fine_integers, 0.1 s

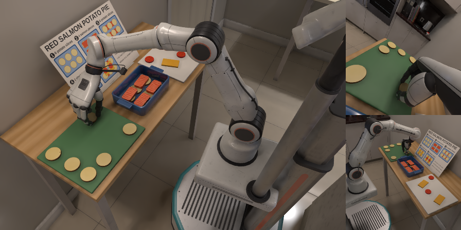R 645 157 34, -1 1 -100, 13 99 1, 14, tips 21 42 176, 25 94 178, 6 62 105, -14 57 94, -30 55 84. Base. Camera 97 678 909, 23 -59 -77, -92 -39 3
64539,15658,3441,-2075,-31224,-159,1412,2143,4234,17649,2480,9381,17787,615,6171,10514,-1386,5718,9360,-3042,5534,8431,0,0,0

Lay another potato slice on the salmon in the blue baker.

68587,16472,3414,-2123,-31356,-219,1040,2135,4525,17587,2357,9311,17734,763,6125,9991,-1388,5720,9010,-2941,5592,8016,-13,19,1
